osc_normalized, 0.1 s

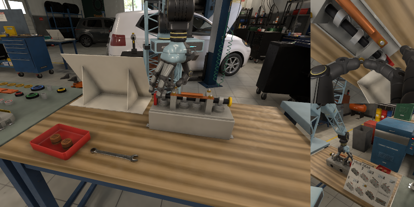R 659 -124 163, 0 0 -100, 31 -95 0, 5, tips 0 -17 159, 30 94 176, 0 12 161, -30 94 176. Base. Camera 1221 -312 394, -87 16 -47, 18 98 0

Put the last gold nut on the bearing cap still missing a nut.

[0.000, 0.000, 0.000, -0.006, 0.003, -0.230, 1.00, 0.000, 0.000, 0.000, 0.000, 0.000, 0.000, 0.000, 0.000, 0.000, 0.000, 0.000, 0.000, 0.000, 0.000, 0.000]
